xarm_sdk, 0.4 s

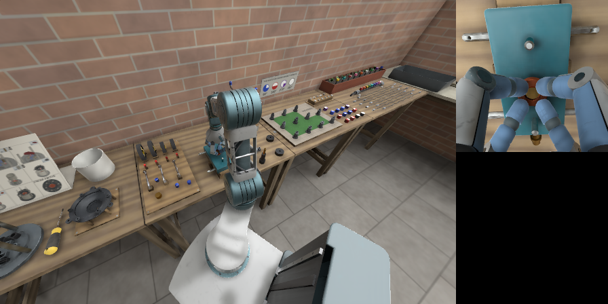R 378 -345 952, 0 0 -100, 96 27 0, 20, tips 0 -19 153, 20 0 154, 0 20 154, -19 0 154. Base. Head -54 46. Camera -14 99 1557, 40 -56 -72, -81 -59 0
arm.set_servo_cartesian([377.9, -345.3, 952.5, 180.0, 0.2, 105.4])
arm.set_gripper_position(107)
arm.move_thumb(0.0, -19.3, 153.3)
arm.move_index(20.0, 0.0, 154.2)
arm.move_middle(0.0, 19.9, 154.2)
arm.move_ring(-19.0, 0.0, 154.0)
base.move(0.0, 0.0, 0.0)
head.move(-54.2, 46.4)

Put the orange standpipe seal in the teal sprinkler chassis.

arm.set_servo_cartesian([379.5, -345.7, 940.1, 179.9, 0.3, 105.5])
arm.set_gripper_position(28)
arm.move_thumb(0.0, -0.3, 142.3)
arm.move_index(-12.0, 0.0, 132.2)
arm.move_middle(0.0, -12.1, 132.2)
arm.move_ring(12.0, 0.0, 132.0)
base.move(-0.1, 0.0, 0.0)
